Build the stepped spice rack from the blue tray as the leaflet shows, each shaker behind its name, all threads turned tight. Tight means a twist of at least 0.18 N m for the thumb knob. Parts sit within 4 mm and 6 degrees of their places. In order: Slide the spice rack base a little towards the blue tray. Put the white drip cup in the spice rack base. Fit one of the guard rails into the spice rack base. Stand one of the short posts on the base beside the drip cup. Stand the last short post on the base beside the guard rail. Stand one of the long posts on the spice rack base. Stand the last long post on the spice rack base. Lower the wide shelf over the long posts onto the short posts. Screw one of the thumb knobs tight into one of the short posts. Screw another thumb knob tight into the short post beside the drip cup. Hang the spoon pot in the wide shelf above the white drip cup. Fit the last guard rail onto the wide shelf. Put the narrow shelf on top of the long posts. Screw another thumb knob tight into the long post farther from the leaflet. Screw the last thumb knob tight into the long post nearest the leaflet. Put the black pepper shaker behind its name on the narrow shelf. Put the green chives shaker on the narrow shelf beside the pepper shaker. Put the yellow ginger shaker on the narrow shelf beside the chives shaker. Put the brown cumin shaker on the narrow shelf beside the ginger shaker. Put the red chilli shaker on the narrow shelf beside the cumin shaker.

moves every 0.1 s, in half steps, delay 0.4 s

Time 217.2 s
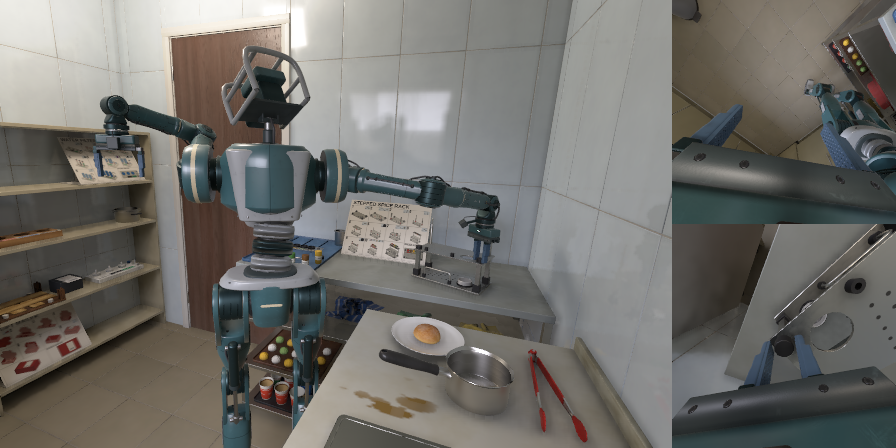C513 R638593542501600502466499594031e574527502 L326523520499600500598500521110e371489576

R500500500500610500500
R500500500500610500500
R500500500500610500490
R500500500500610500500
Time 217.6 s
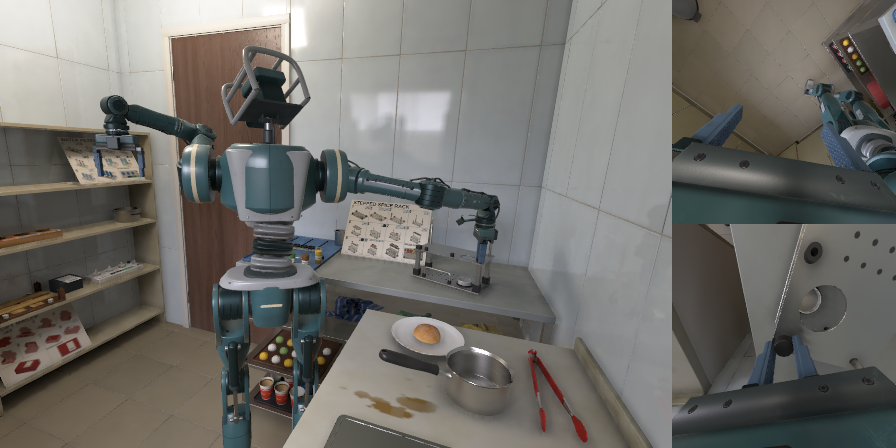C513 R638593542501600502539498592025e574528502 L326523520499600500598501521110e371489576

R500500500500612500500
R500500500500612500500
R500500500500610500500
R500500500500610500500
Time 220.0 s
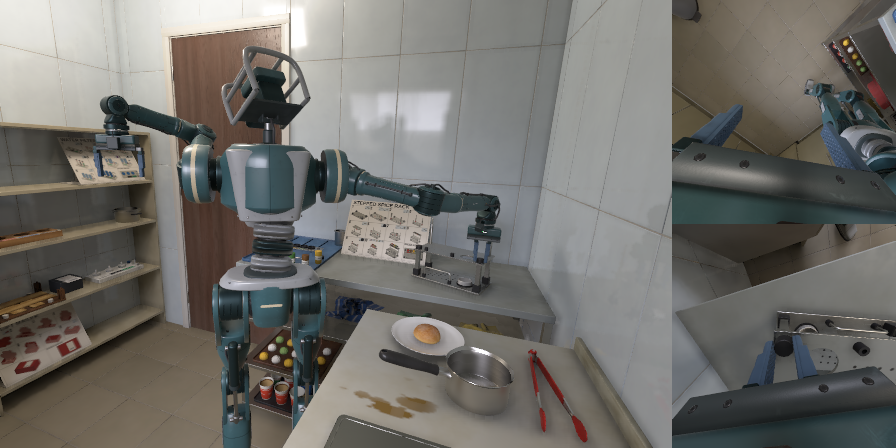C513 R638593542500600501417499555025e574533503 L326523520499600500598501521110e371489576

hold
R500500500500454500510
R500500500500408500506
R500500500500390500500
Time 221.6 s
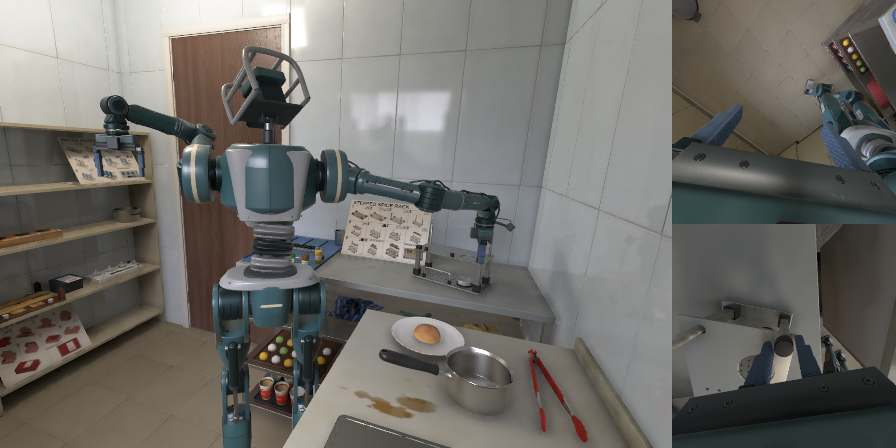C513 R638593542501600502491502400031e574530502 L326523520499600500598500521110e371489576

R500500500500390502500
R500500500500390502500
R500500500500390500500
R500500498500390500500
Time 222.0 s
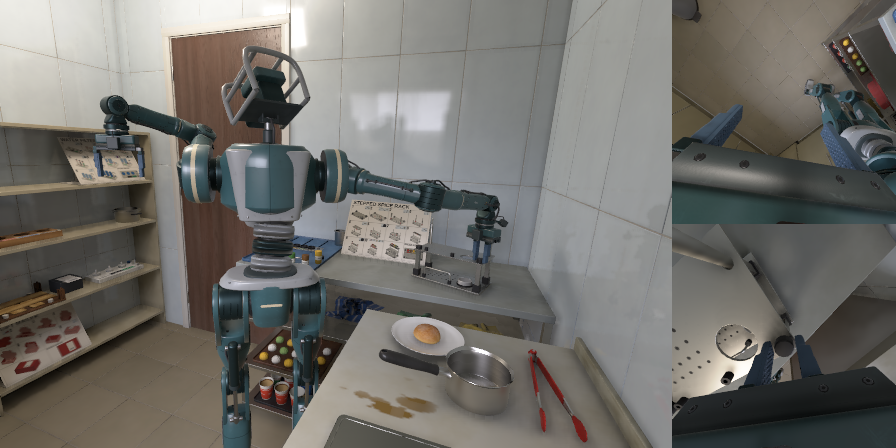C513 R638593542501600502567501426031e574529502 L326523520499600500598500521110e371489576

R500500498500390500500
R500500500500390500500
R500500500500390500500
R500500500500390500500
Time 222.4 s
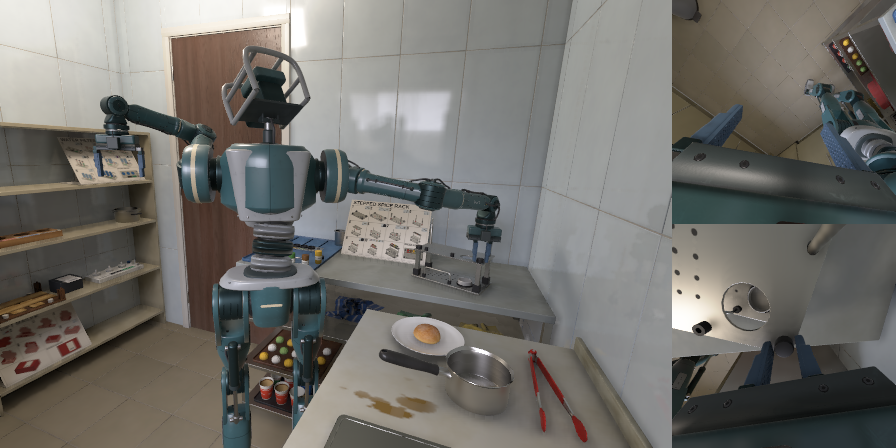C513 R638593542500600501600500508031e574528503 L326523520499600500598500521110e371489576

R500500500500390500500
R500500500500390500500
R500500500500390500500
R500500500500390500500
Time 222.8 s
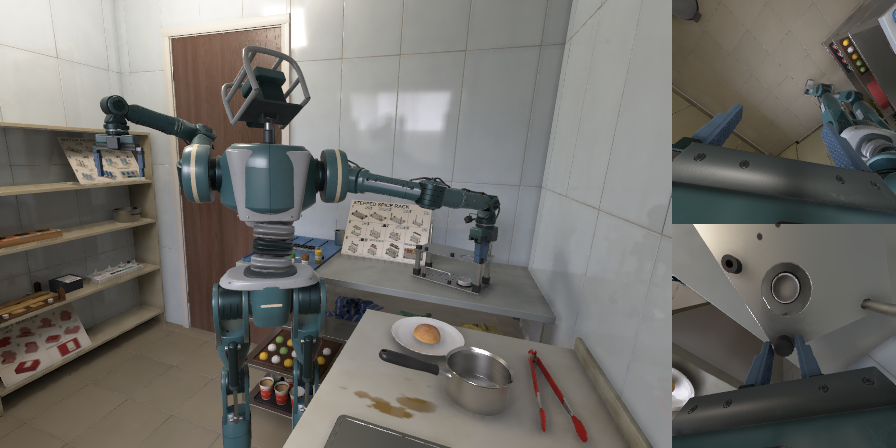C513 R638593542500600502570499572031e574528503 L326523520499600500598500521110e371489576

R500500500500396500500
R500500500500434500500
hold
hold
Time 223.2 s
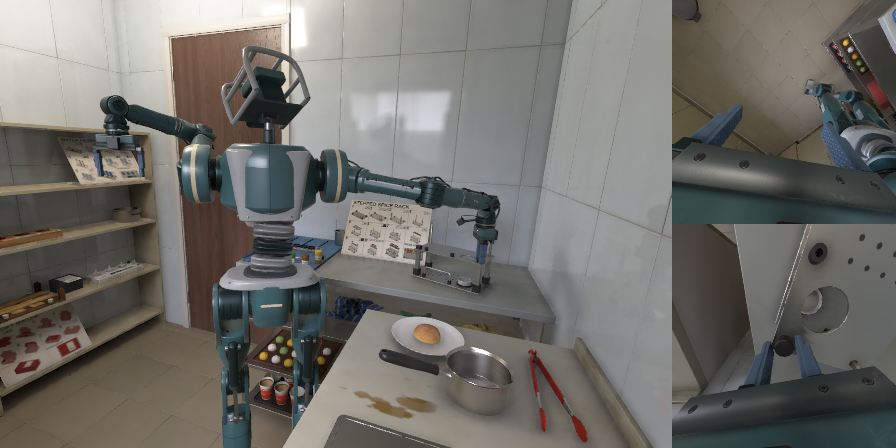C513 R638593542500600501495499600031e575527503 L326523520499600500598500521110e371489576

hold
R500500500500544500487
R500500500500588500500e496508497
R500500500500604500500
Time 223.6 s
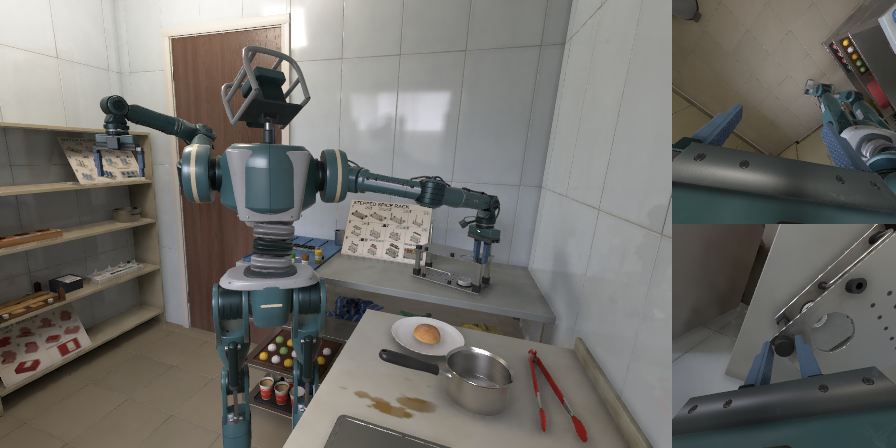C513 R638593542500600501466499594031e575527503 L326523520499600500598500521110e371489576

R500500500500606500500
R500500500500606500500
R500500500500606498500
R500500500500606498490
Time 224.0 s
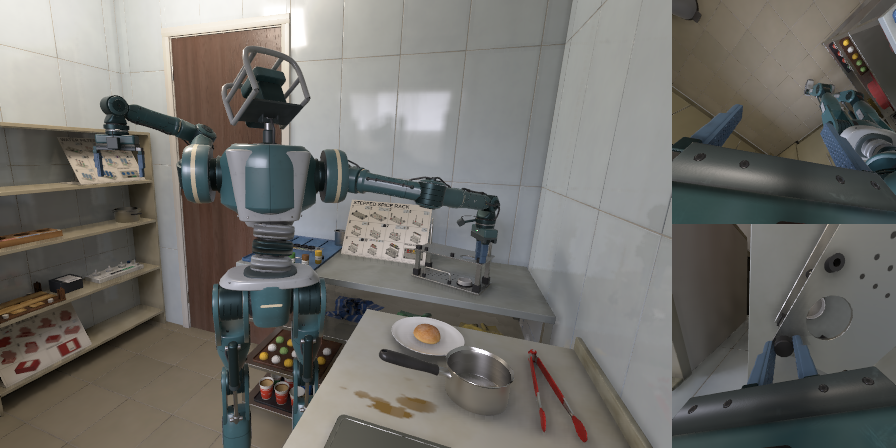C513 R638593542500600501517499599025e574528502 L326523520499600500598500521110e371489576

R500500500500606500500
R500500500500606500500
R500500500500606500500
R500500500500606500500
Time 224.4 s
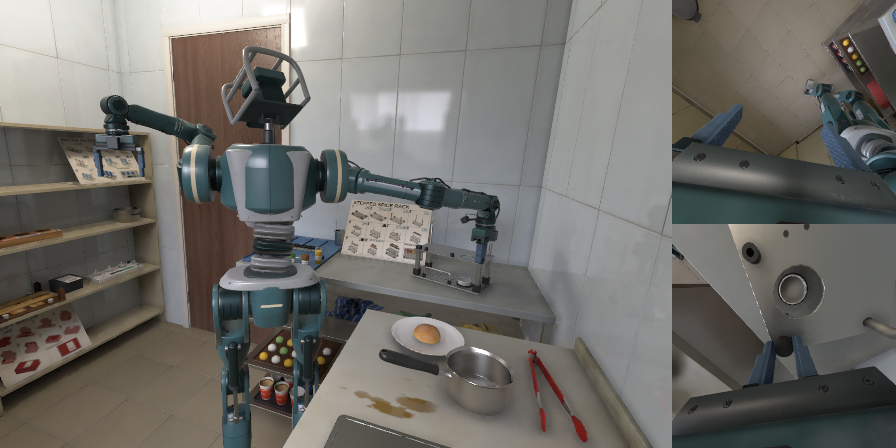C513 R638593542500600502587499549025e574528502 L326523520499600500598501521110e371489576

R500500500500606500500
R500500500500606500500
R500500500500606500500e498510500
R500500500500606500500
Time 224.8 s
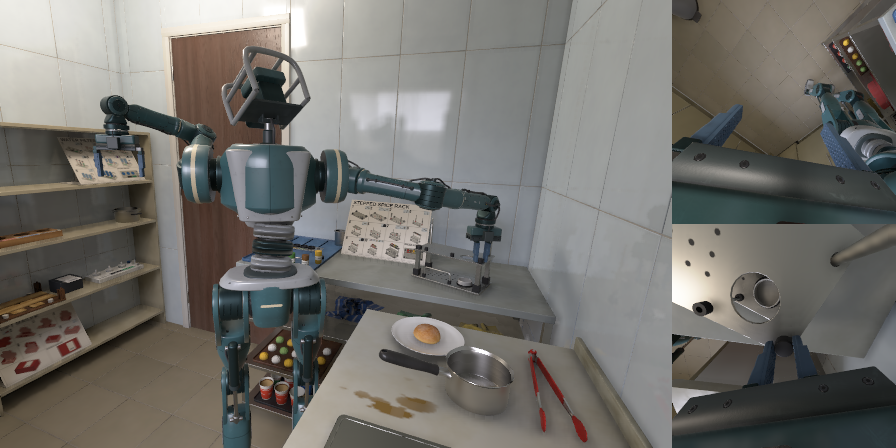C513 R638593542500600502598500483025e574528502 L326523520499600500598501521110e371489576

R500500500498606500500
R500500500498606500500
R500500500500606500500
R498500500500606500500
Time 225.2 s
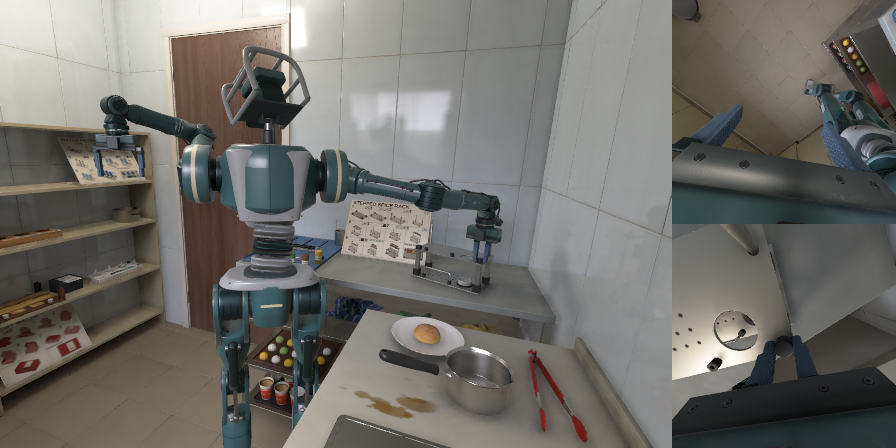C513 R638593542500600502557501418025e574530502 L326523520499600500598501521110e371489576

R498500500500606500500
R500500500500604500500
R500500500500604500500
R500500500500606500500
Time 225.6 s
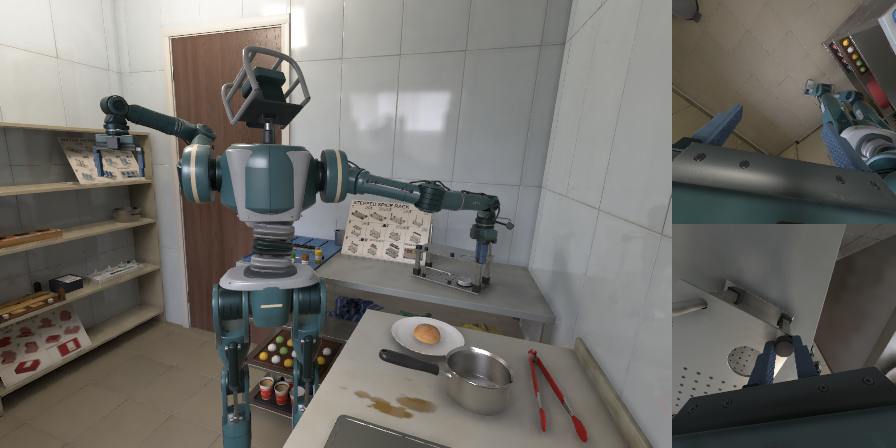C513 R638593542500600502482502402025e574530503 L326523520499600500598501521110e371489576

R498500500500606500500
R498500500500606500500
R500500500500606500500
R500500500500606502500e499512506
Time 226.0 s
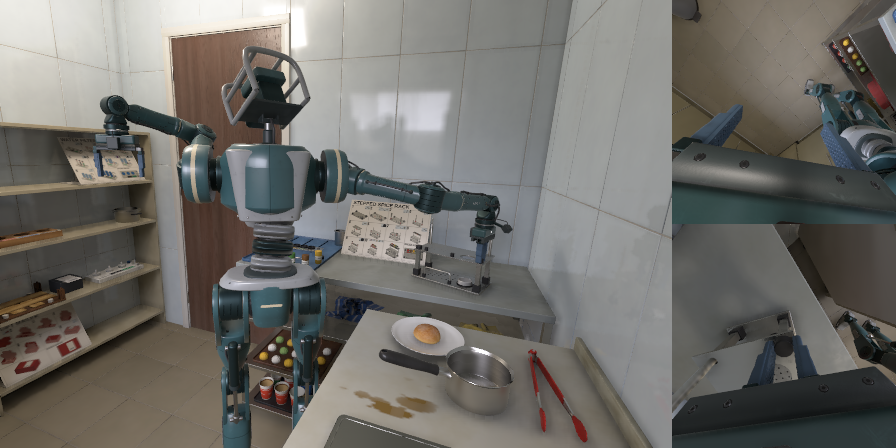C513 R638593542501600502418501443025e574531502 L326523520499600500598501521110e371489576

R500500502500602502500
R500500502500584500500
R498500500500562500500
R500500500502538500500
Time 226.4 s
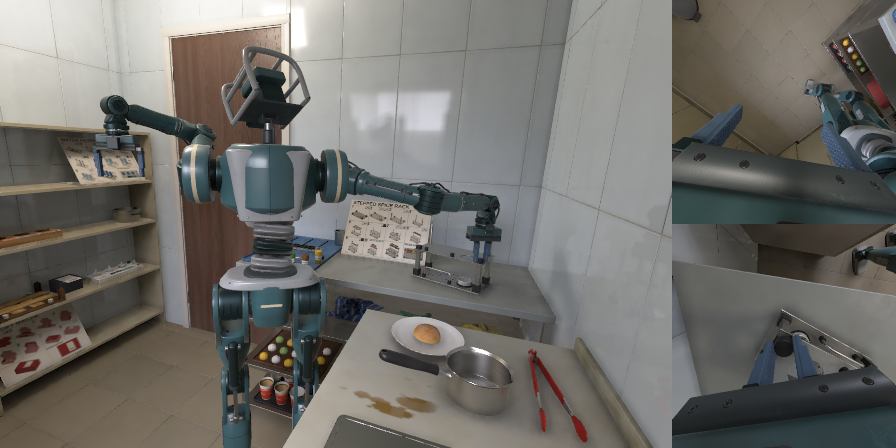C513 R638593542501600501402500518025e574533503 L326523520499600500598500521110e371489576

R500500500500520500500
hold
hold
hold
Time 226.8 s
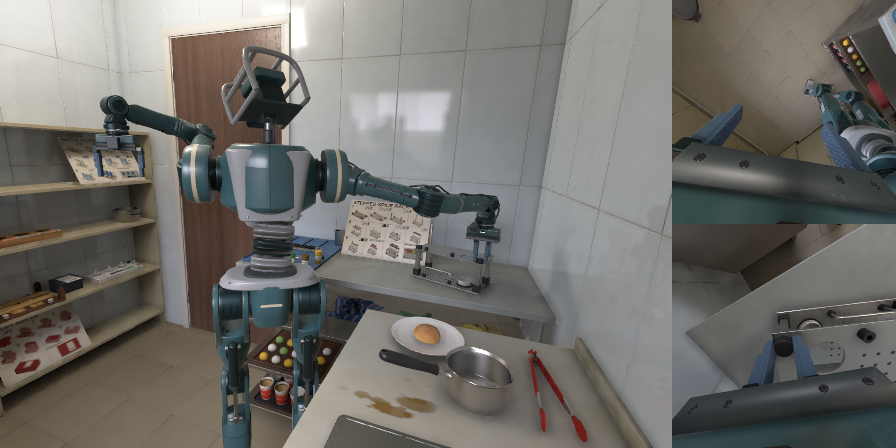C513 R638593542501600501421500562025e573534503 L326523520499600500598500521110e371489576

R500500502500454500510
R500500500500410502506
R500500500500392502500
R500500500500390500500
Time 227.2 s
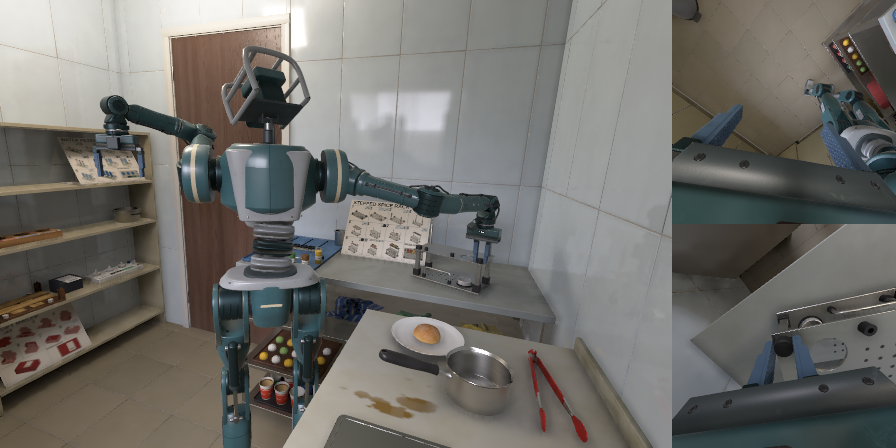C513 R638593542501600501423500564025e573534503 L326523520499600500598500521110e371489576

R500500500500388500500
R500500498500390500500
R500500500500390500500
R500500500500390502500
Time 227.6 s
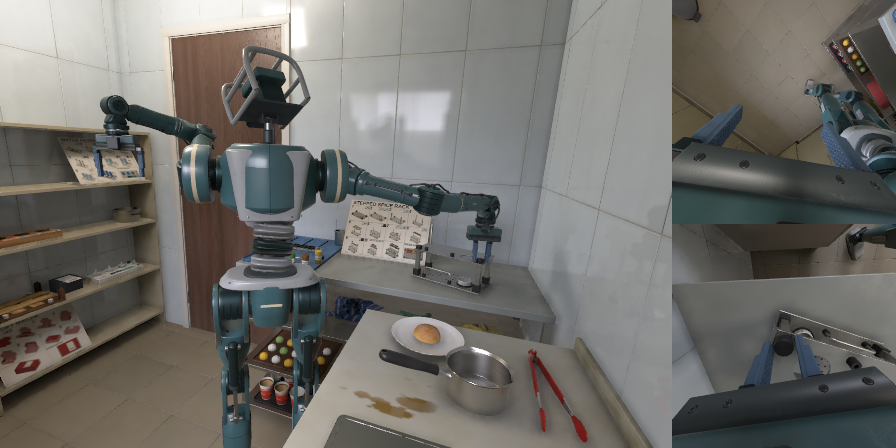C513 R638593542500600501400500496031e574532503 L326523520499600500598501521110e371489576

R500500500500390502500
R500500500500390500500
R500500500500390500500
R500500498500390500500
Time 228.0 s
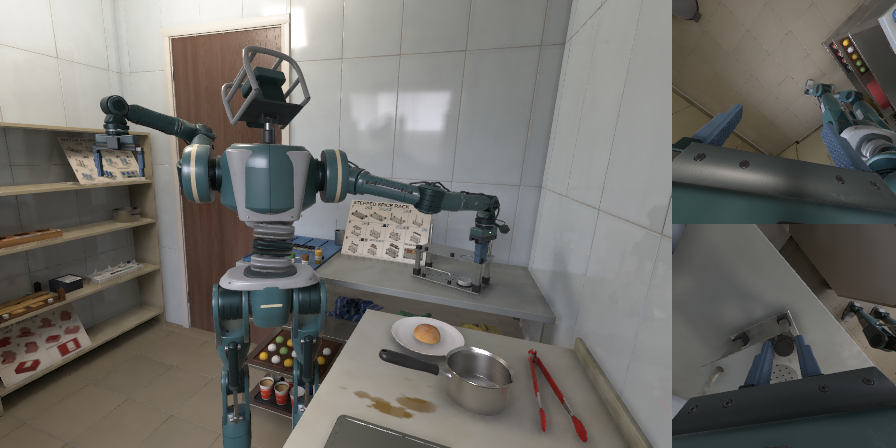C513 R638593542500600501435501424031e574531503 L326523520499600500598500521110e371489576

R500500500500388500500
R500500500500390500500
R500500500500390500500
R500500500500390500500
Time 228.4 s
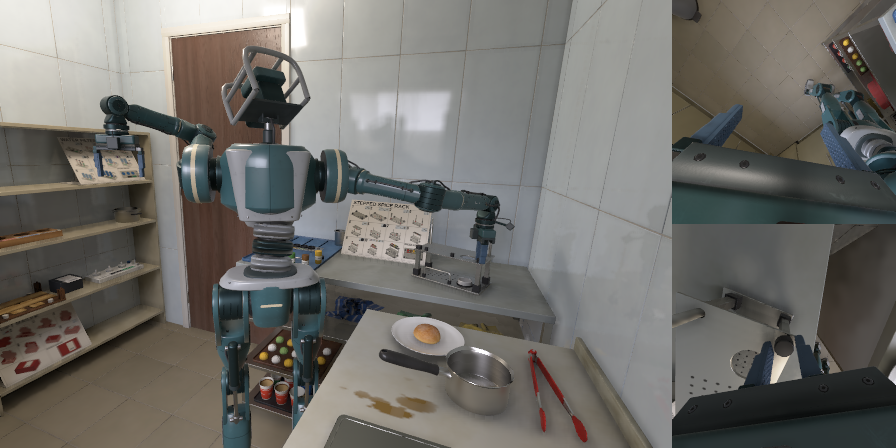C513 R638593542500600501511501401031e574529503 L326523520499600500598500521110e371489576

R500500500500390500500
R500500500498390500500
R500500500498390500500
R500500500500388502500
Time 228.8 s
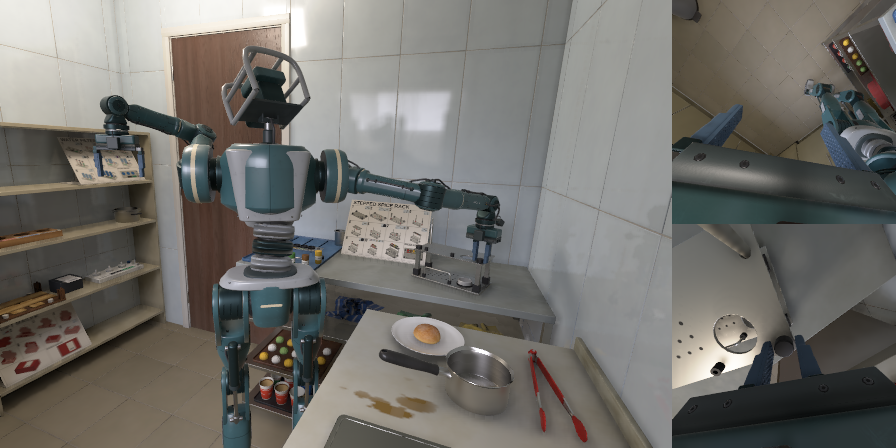C513 R638593542501600502586500449031e574528502 L326523520499600500598500521110e371489576

R500500500500388502500
R500500500500390500500e500506500
R500500500500390500500
R500500498500390500500
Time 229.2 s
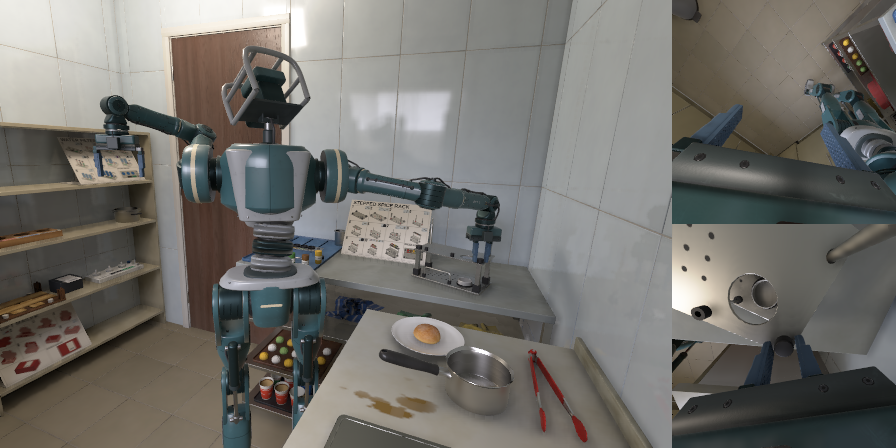C513 R638593542500600501598500518031e575528503 L326523520499600500598500521110e371489576

R500500500500390500500
R498500500500390500500
R500500500500390500500
R500500498500398500500
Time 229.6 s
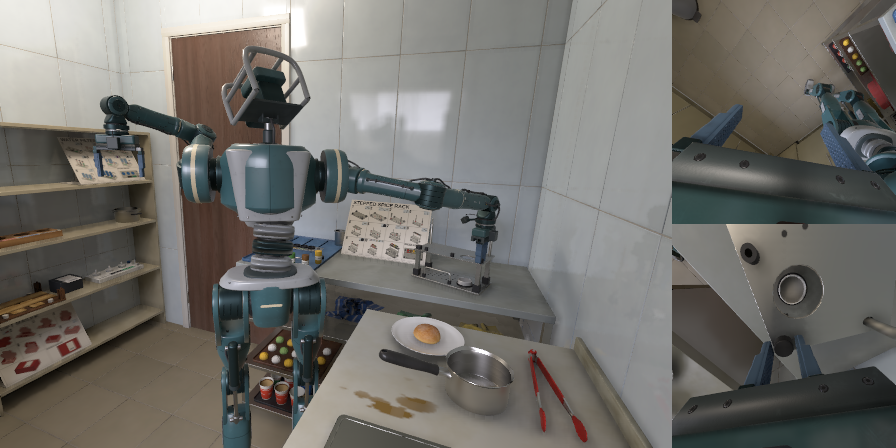C513 R638593542500600501553499585031e574528503 L326523520499600500598500521110e371489576

R500500500500434500500
hold
hold
hold
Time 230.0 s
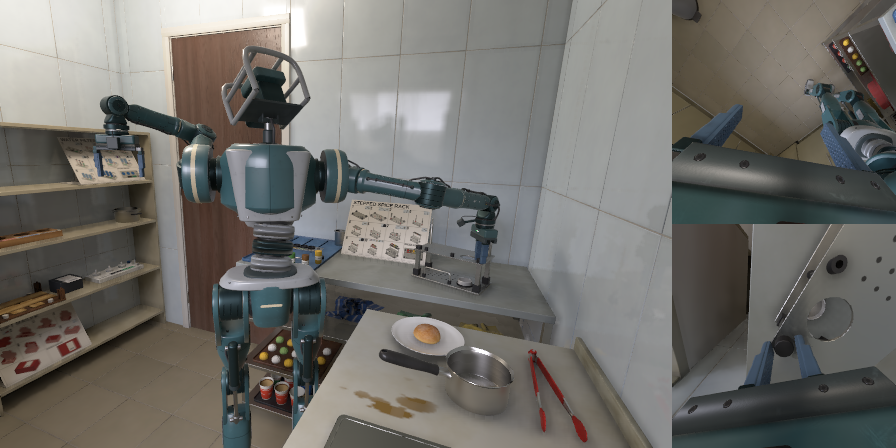C513 R638593542500600501477499597031e574527503 L326523520499600500598500521110e371489576

R500500500500544500487
R500500500500588500500
R500500500500604500500
R500500500500606500500
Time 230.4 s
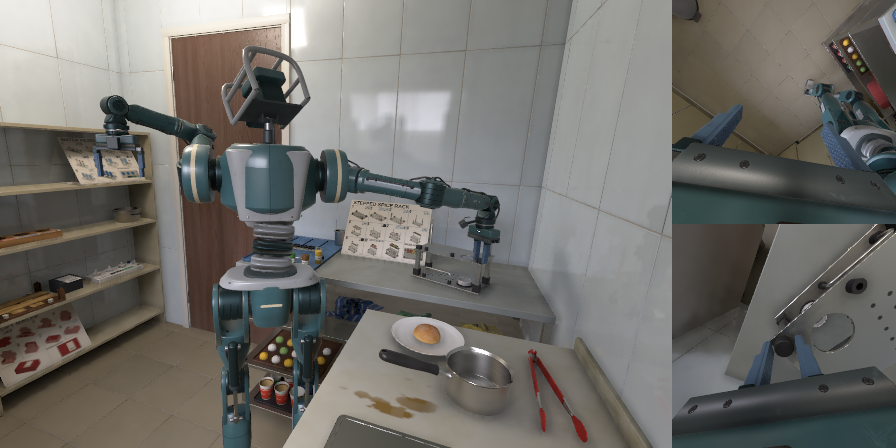C513 R638593542500600501470499595031e574527502 L326523520499600500598500521110e371489576

R502500500500606500500
R500500500500606500500
R500500500500606498490
R500500500500606498500e497508495
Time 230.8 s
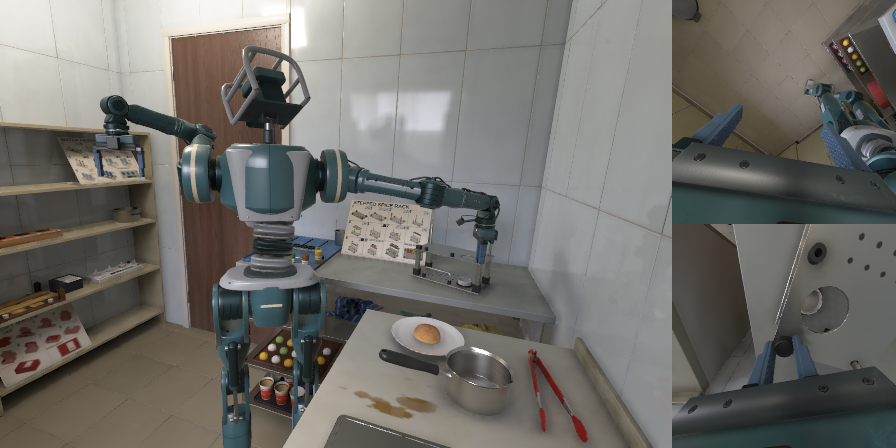C513 R638593542500600501536499593025e575527503 L326523520499600500598500521110e371489576

R500500500500606500500
R500500500500606500500
R500500500500606500500
R500500500500606500500
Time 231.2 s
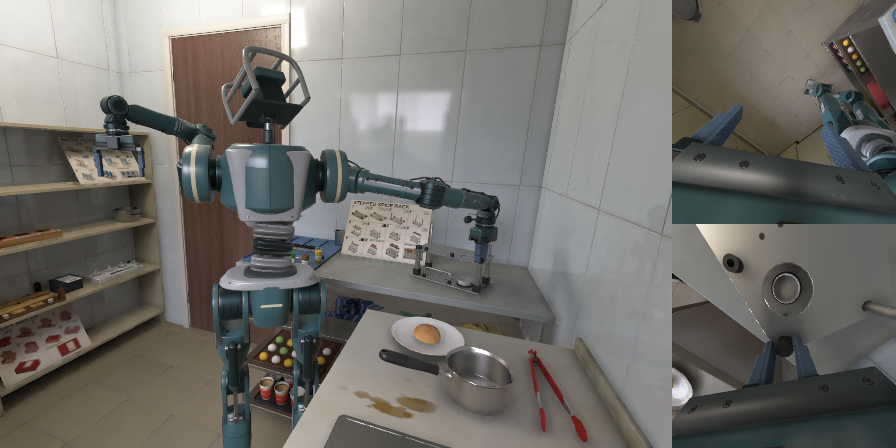C513 R638593542500600502591499541025e574528502 L326523520499600500598501521110e371489576

R500500500500606500500
R500500500500606500500
R500500500498606500500
R500500500498606500500
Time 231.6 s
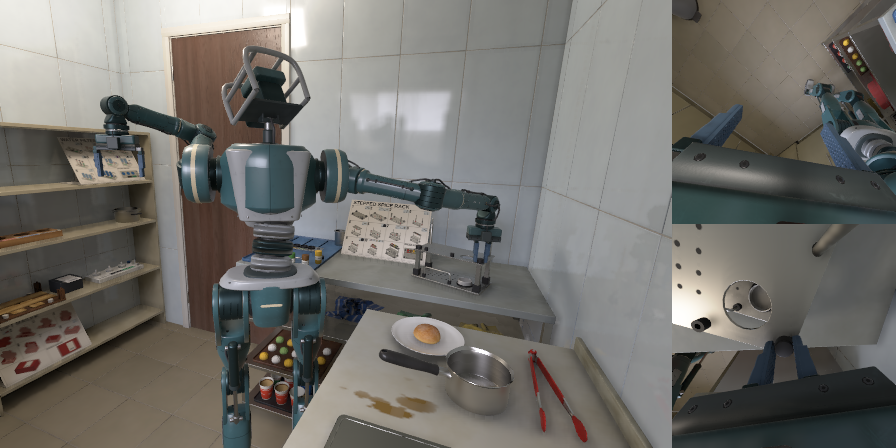C513 R638593542500600502589501455025e574529502 L326523520499600500598501521110e371489576

R498500500500604500500
R498500498500604500500
R500500500500606500500
R500500500500606500500e500510502
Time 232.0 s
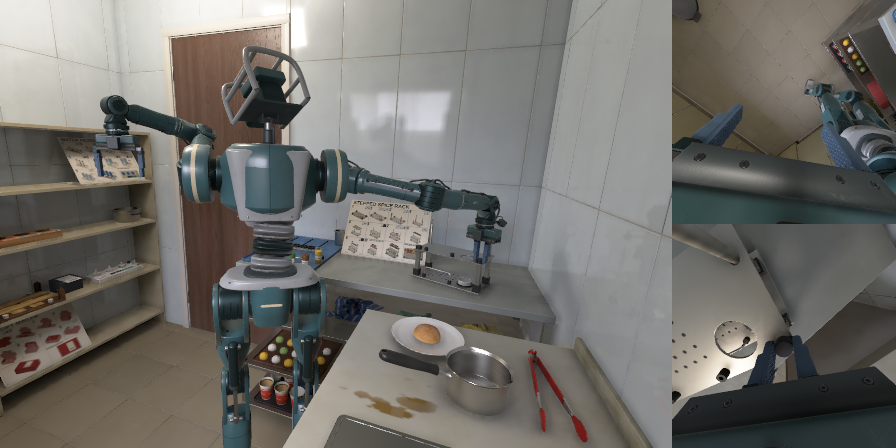C513 R638593542500600501540501408025e574529503 L326523520499600500598501521110e371489576

R498500500500606500500
R498500500500606500500
R500500500500606502500
R500500500500606502500
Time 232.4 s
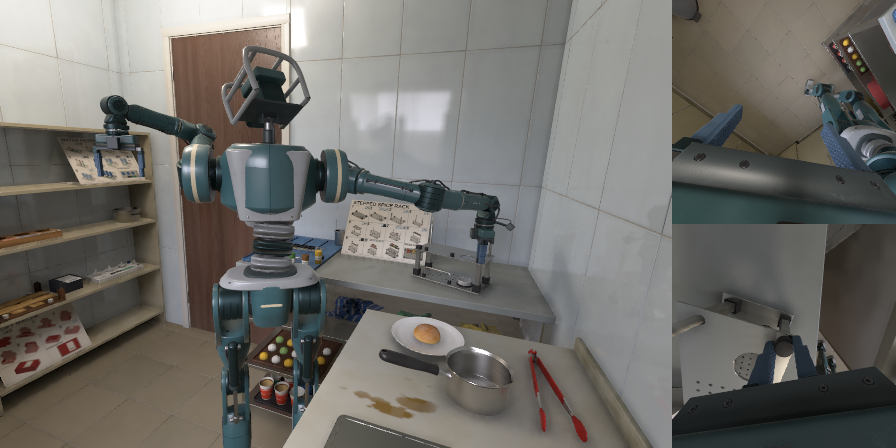C513 R638594542501600502455502411025e574530502 L326523520499600500598500521110e371489576

R498500502500606500500
R498500500500606500500
R500500500500606500500
R500500502500602500500
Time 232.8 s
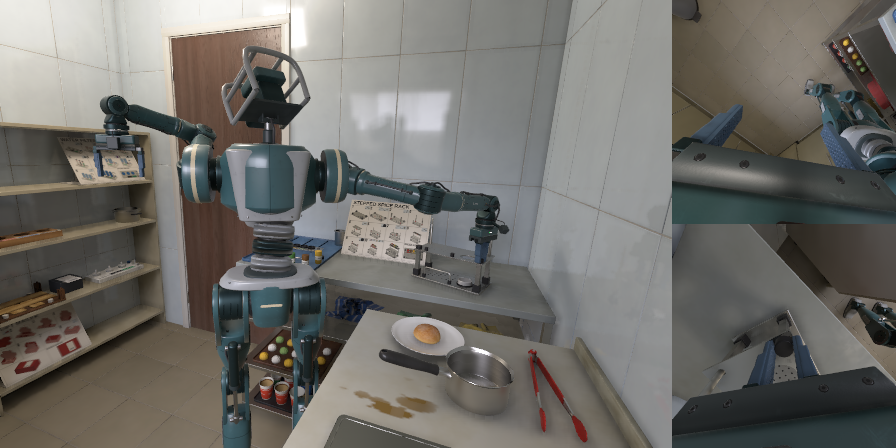C513 R638594542500600501408501460025e574531503 L326523520499600500598501521110e371489576

R500500502500584500500
R500500502502562500500
R500500500502538500500
R500500500502520500500
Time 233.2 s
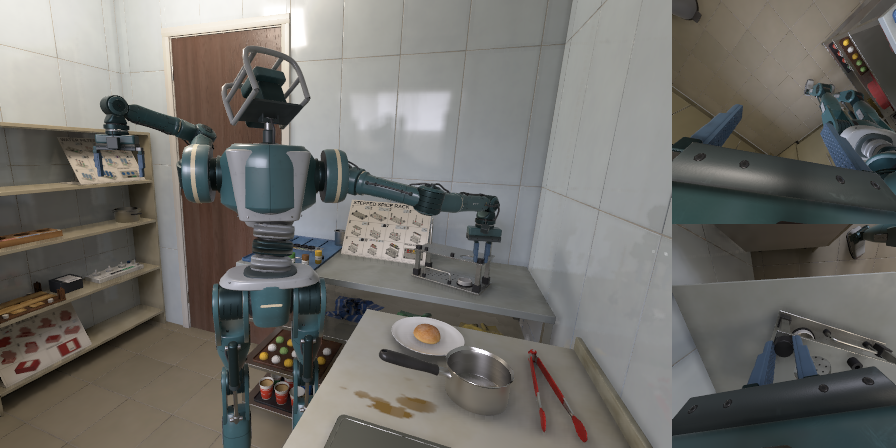C513 R638594542501600501407500536025e574532503 L326523520499600500598500521110e371489576

hold
hold
R500500502500454500510
R500500502500408500506
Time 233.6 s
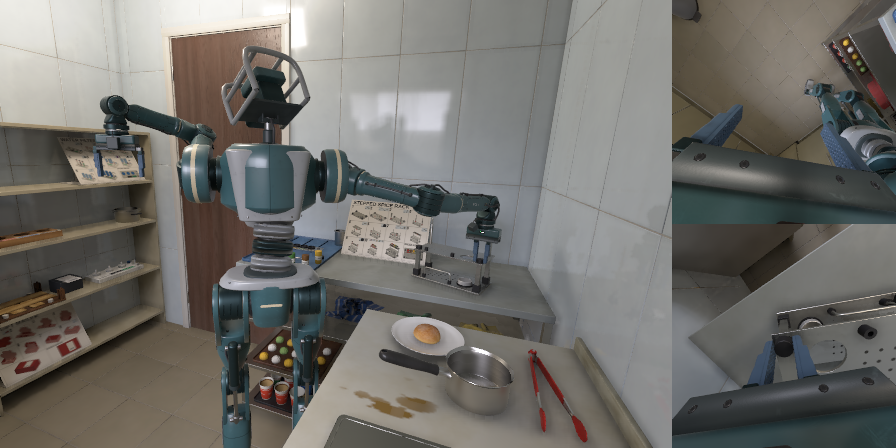C513 R638594542501600501423500564025e574533503 L326523520499600500598500521110e371489576

R500500500500390502500
R500500498500390502500
R500500500500390500500
R500500500500390500500
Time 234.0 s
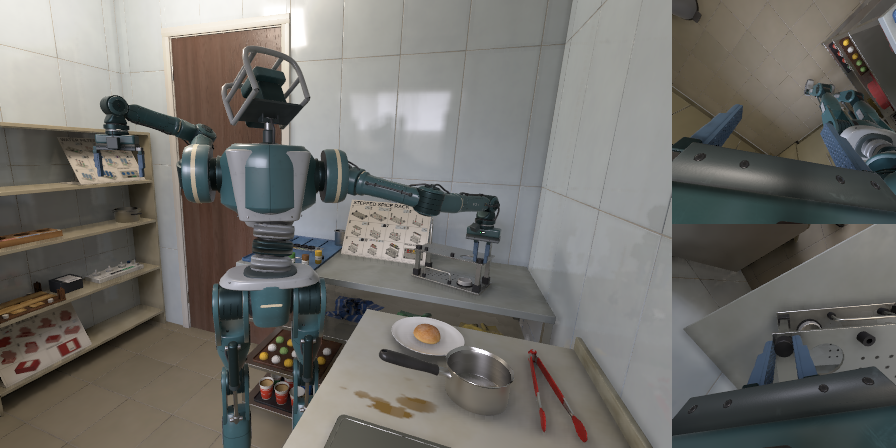C513 R638594542501600501407500536031e574532503 L326523520499600500598500521110e371489576

R500500500500390500500
R500500500500390502500
R500500500500390502500
R500500500500390500500
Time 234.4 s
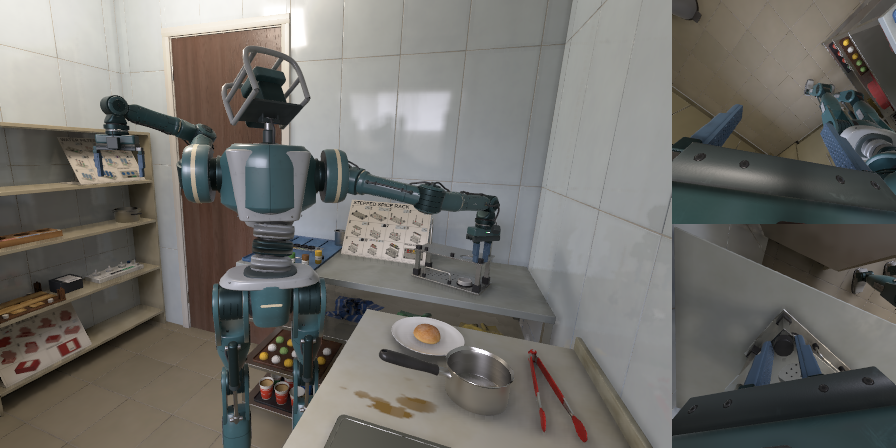C513 R638594542501600501410501456031e574531503 L326523520499600500598500521110e371489576

R500500498500390500500e498504498
R500500498500390500500
R500500500500390500500
R500500500500390500500
